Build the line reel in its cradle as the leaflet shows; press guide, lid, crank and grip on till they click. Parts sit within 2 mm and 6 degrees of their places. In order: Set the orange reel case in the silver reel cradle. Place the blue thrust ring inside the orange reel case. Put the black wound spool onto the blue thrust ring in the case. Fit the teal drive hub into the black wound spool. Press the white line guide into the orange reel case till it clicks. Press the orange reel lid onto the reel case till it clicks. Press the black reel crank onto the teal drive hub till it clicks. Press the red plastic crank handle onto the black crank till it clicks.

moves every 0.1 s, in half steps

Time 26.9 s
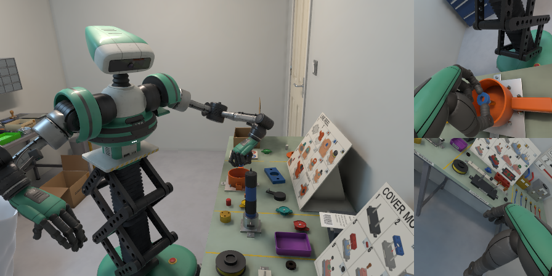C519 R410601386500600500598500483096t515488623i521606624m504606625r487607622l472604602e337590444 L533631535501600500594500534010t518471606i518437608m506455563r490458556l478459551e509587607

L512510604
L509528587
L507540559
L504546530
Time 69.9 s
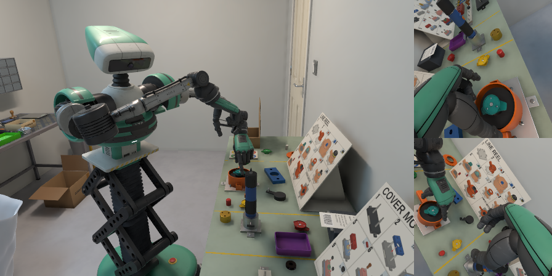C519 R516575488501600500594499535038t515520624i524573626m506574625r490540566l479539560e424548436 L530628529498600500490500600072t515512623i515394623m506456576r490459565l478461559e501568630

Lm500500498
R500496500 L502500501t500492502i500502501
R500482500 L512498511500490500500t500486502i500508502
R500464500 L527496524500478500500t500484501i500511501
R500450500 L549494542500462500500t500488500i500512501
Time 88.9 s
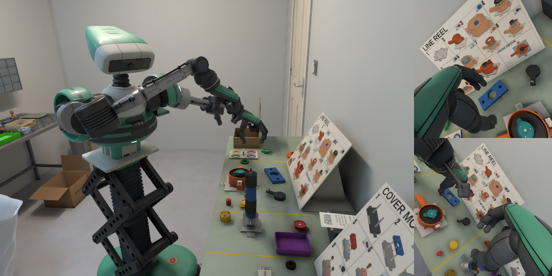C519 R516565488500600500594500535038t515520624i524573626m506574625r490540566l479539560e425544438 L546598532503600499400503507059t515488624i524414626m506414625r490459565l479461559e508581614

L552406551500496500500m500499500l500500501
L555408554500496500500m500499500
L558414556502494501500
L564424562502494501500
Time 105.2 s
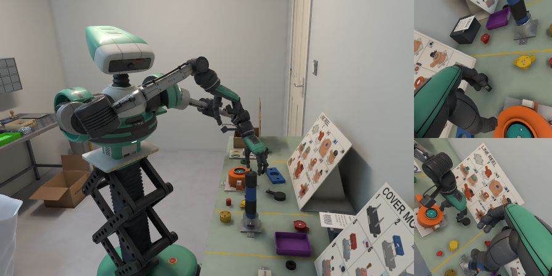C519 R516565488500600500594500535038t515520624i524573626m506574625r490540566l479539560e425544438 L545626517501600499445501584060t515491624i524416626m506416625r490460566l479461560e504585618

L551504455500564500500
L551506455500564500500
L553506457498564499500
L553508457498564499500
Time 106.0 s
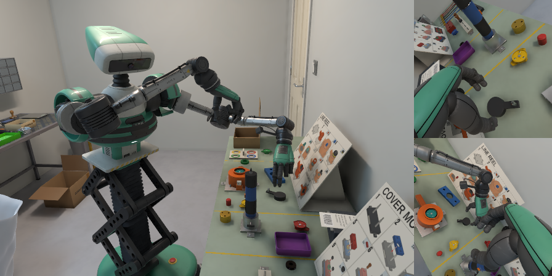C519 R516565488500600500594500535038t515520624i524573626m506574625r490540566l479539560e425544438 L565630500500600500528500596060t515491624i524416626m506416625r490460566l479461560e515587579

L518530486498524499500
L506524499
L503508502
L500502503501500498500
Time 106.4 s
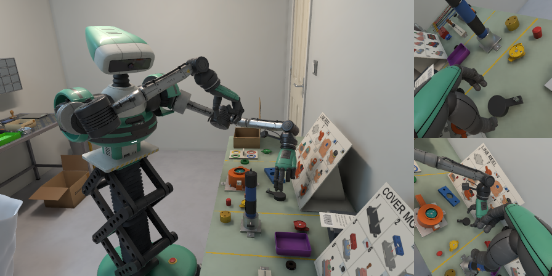C519 R516565488500600500594500535038t515520624i524573626m506574625r490540566l479539560e425544438 L567634498500600499538501592060t515491624i524416626m506416625r490460566l479461560e515585571

L502500501
hold
hold
L500518500
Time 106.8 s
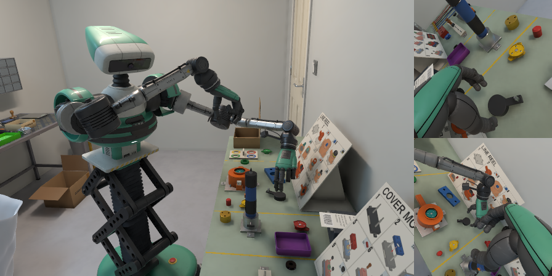C519 R516565488500600500594500535038t515520624i524573626m506574625r490540566l479539560e425544438 L567634498500600500538500592060t515491624i524416626m506416625r490460566l479461560e515585570

L500536500
L498546499
L498542499
L500534500
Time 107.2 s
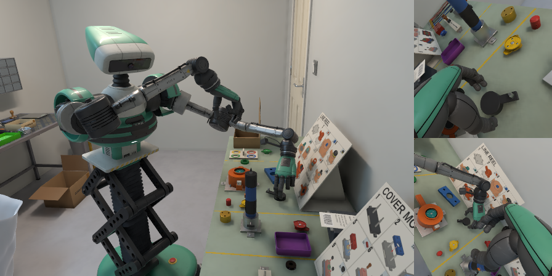C519 R516565488500600500594500535038t515520624i524573626m506574625r490540566l479539560e425544438 L567643497500600500538500592060t515491624i524416626m506416625r490460566l479461560e514587568

L500524500t500497500i500502500m500503500
L500512500t500495500i500504500m500505500
Lt500495500i500504500m500505500
Lt500495500i500505500m500505500
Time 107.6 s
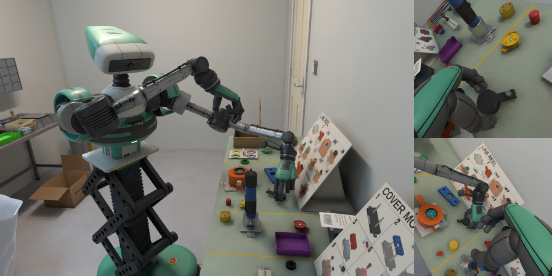C519 R516565488500600500594500535038t515520624i524573626m506574625r490540566l479539560e425544438 L567645497500600500538500592052t515487624i524419626m506420626r490460566l479461560e513587567

Lt500496500i500505500m500505500
Lt500496500i500505500m500505500
Lt500496500i500506500m500505500
Lt500501500i500506500m500505500
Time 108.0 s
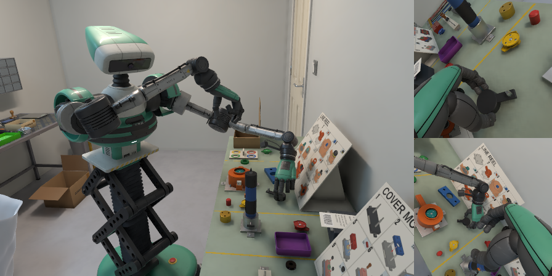C519 R516565488500600500594500535038t515520624i524573626m506574625r490540566l479539560e425544438 L567645497500600500538500592043t515483625i524426626m506426626r490460566l479461560e513587567

Lt500497499i500502499m500502499
Lt501487498i499505499m500504498r500500498l500500498
Lt502477496i499507498m500507497r500500497
Lt502477495i499510498m500509497r500500497l501500497
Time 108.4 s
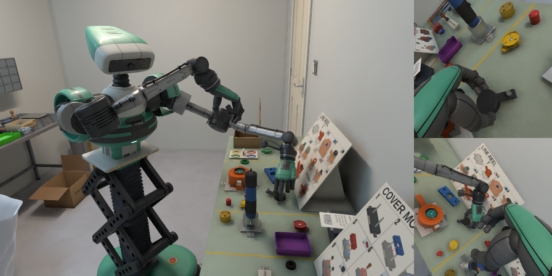C519 R516565488500600500594500535038t515520624i524573626m506574625r490540566l479539560e425544438 L567645497500600500538500592040t516481624i524426625m506427625r490460564l478461558e513587567

Lt501478495i499512497m500511497r500500497
Lr500500497l501499498
L499496502i498512498r500500497l501499498
L499478502500498500500r500500497l500500498
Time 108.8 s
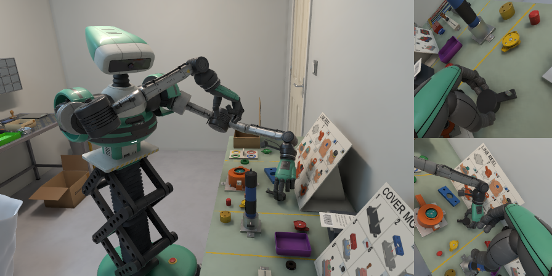C519 R516565488500600500594500535038t515520624i524573626m506574625r490540566l479539560e425544438 L567645497500600500538500592040t515481624i524426625m507427625r490460560l479460555e513587567

L499458502500494500500l500500498
L490442510500480500500r500499497l500500498
L478440521502464501500e501514596
L468440528502448501500t502478495l500499498
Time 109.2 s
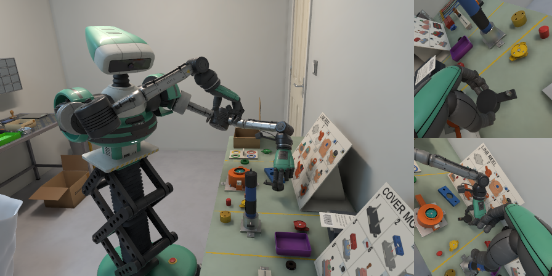C519 R516565488500600500594500535038t515520624i524573626m506574625r490540566l479539560e425544438 L565634500500600501521499598040t515481624i524426626m507427625r490459557l479460552e514589578

L461440531500440500500
L458446532500436500500r499499499
L457454533499436502500
L458468532499434502500
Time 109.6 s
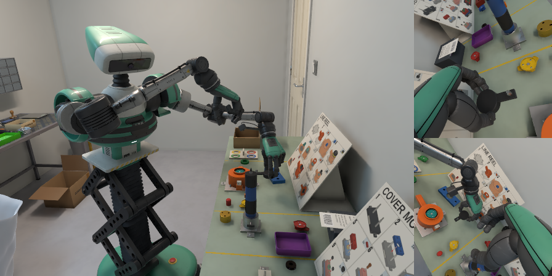C519 R516565488500600500594500535038t515520624i524573626m506574625r490540566l479539560e425544438 L557624507500600500478500597040t515481624i524426626m507427625r490458556l478459551e511589600

L457478533499434502500r500498499l500499500
L458488532500434500500
L458496532500434500500
L460502533500434500500
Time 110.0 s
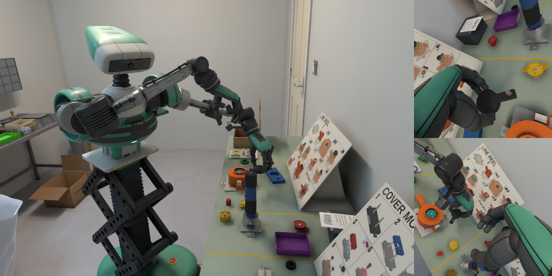C519 R516565488500600500594500535038t515520624i524573626m506574625r490540566l479539560e425544438 L548622514501600500437500577040t515481624i524426626m507427625r490457556l478458551e507586612

L458502534499434502500
L458502534499434502500
L461502534502434501500
L461502534502434501500
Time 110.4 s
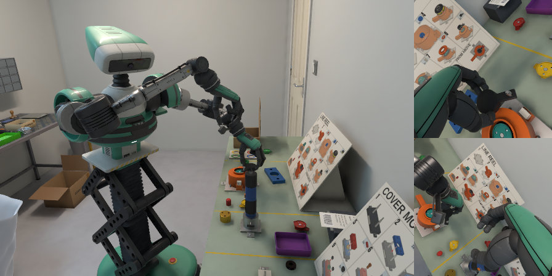C519 R516565488500600500594500535038t515520624i524573626m506574625r490540566l479539560e425544438 L540623521501600500409501542040t515481624i524426626m507427625r490457556l478458551e505587616

L460502533502434501500
L460502533502436501500
L461504531502438501500
L469510527502450501500
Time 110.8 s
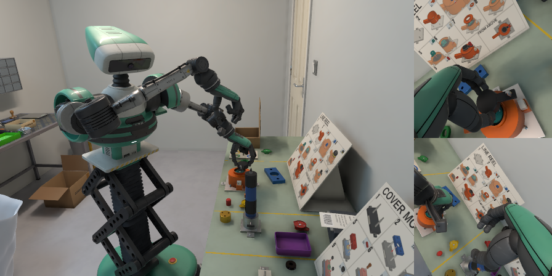C519 R516565488500600500594500535038t515520624i524573626m506574625r490540566l479539560e425544438 L534623526501600499400501504040t515481624i524426626m507427625r490457556l478458551e504592612

L478516517502466501500
L489514509503482502500
hold
hold
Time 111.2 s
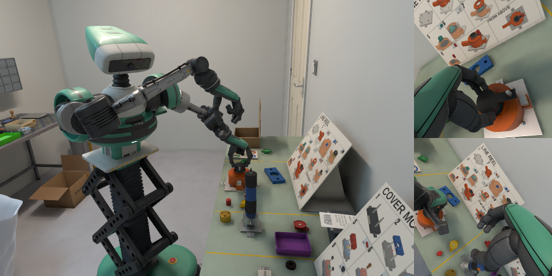C519 R516565488500600500594500535038t515520624i524573626m506574625r490540566l479539560e425544438 L531626529500600500401500488040t515481624i524426626m507427625r490457556l478458551e503595610

hold
hold
L499502502496502499500
L498506503
L499508504496500499500
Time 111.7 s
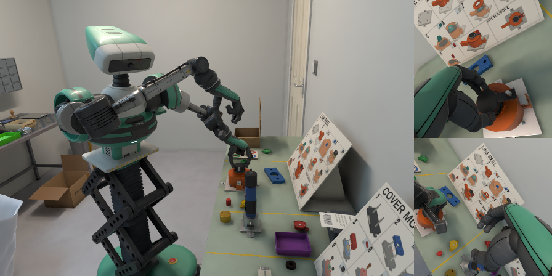C519 R516565488500600500594500535038t515520624i524573626m506574625r490540566l479539560e425544438 L531627529500600498401500489040t515481624i524426626m507427625r490457556l478458551e503595611

L499510502e500492507
L500510500e501494506
L500510500
L499510502
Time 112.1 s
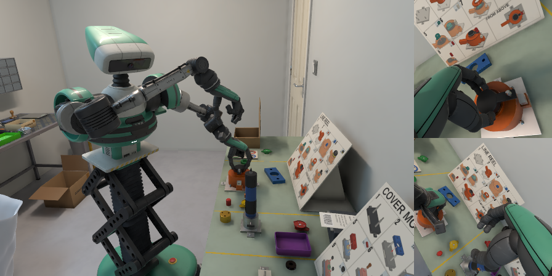C519 R516565488500600500594500535038t515520624i524573626m506574625r490540566l479539560e425544438 L531629529500600498401500489040t515481624i524426626m507427625r490457556l478458551e503594612

L500510500
L500510500
L500510500
L500512500
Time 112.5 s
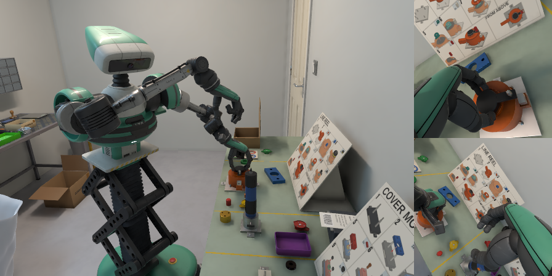C519 R516565488500600500594500535038t515520624i524573626m506574625r490540566l479539560e425544438 L531630529501600498401501488039t516481624i524427626m507428624r490457556l478458551e502594613

L500500500500500500500
Lm499509499
hold
hold
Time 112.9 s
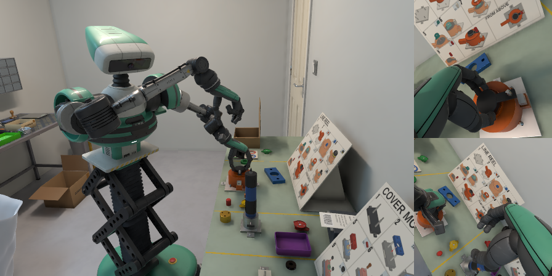C519 R516565488500600500594500535038t515520624i524573626m506574625r490540566l479539560e425544438 L531630529501600498401501488039t516482624i524427626m506428625r490457556l478458551e502594613

hold
hold
hold
L499500502499502502500
L499502502500506503500t501480496i499510498m500508498
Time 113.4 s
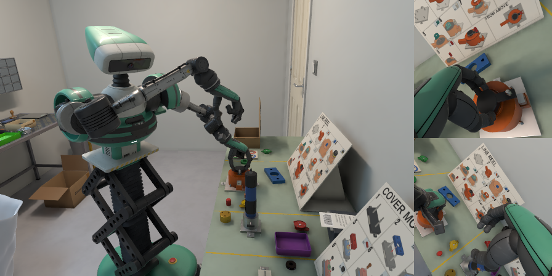C519 R516565488500600500594500535038t515520624i524573626m506574625r490540566l479539560e425544438 L531630529501600497401500489039t516481624i524427626m506428625r490457556l478458551e502594613

L499502502t500491499i500505499m500504499
L499502502500502500500t500501500i500499500m500501500
Lm500499500
Lt500501500i500498500m500498500
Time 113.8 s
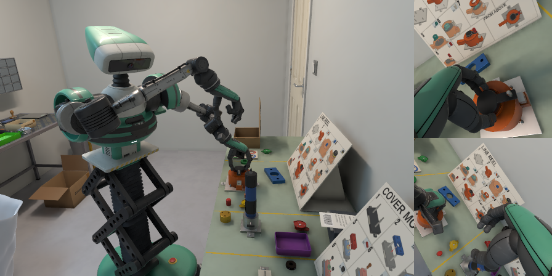C519 R516565488500600500594500535038t515520624i524573626m506574625r490540566l479539560e425544438 L531630529501600497400500491043t516484624i524425626m506427625r490457556l478458551e502594614

Lt500501500i500498500m500497500
L500500500t500503500i500496500m500495501
Lt500504500i500495500m500491501r500502504l501502503
Lt500502500m500490501r500501503l500501503
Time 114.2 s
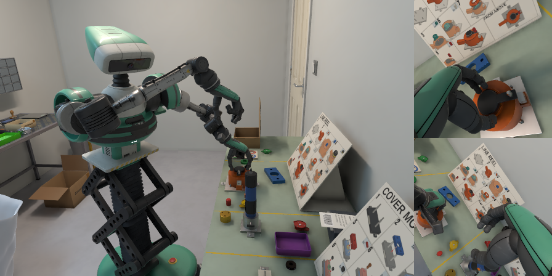C519 R516565488500600500594500535038t515520624i524573626m506574625r490540566l479539560e425544438 L531630529500600498400500491052t515487625i524421626m506421626r490458558l478459553e502594614

Lm500494500r500502506l500501504
Lt500499500m500500499r500501504
L500496500m500502500r500500504
L498492499502500501500r500500502l500500502
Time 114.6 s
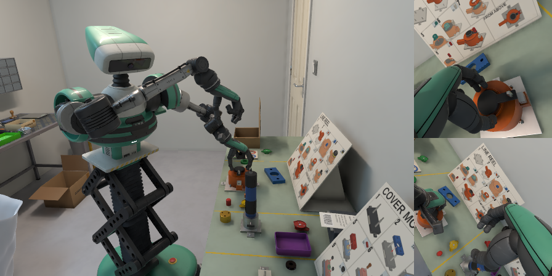C519 R516565488500600500594500535038t515520624i524573626m506574625r490540566l479539560e425544438 L531630529500600498400500491053t515487624i524420626m506419625r490459563l478460556e502594614

L498488499r500500502
L498488499504500501500r500500502
L500486500r500500502l501500501
L501488498r500501501
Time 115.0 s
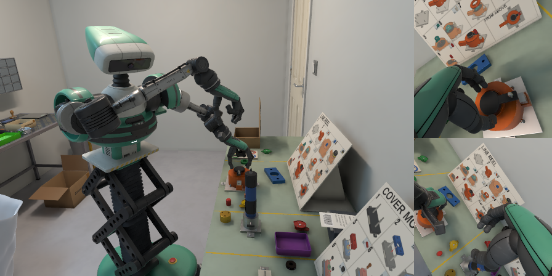C519 R516565488500600500594500535038t515520624i524573626m506574625r490540566l479539560e425544438 L530627529500600500400500491053t515487624i524420626m506419626r490459565l478460558e503594612

L500490500502500501500r500501501
Ll500501501
hold
Lt500499500i500502500m500502500l500501501
Lt500493500i500507500m500507500
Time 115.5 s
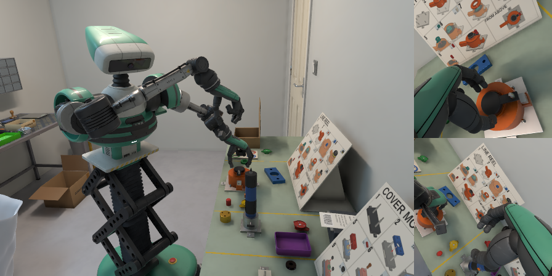C519 R516565488500600500594500535038t515520624i524573626m506574625r490540566l479539560e425544438 L530626529499600500400499491052t515487624i524420626m506420626r490460566l478461559e503594611

Lt500488500i500512500m500512500l501500501
Lt499489500i500513500m500513500
Lt499489500m500511500
Lt500496500i499506500
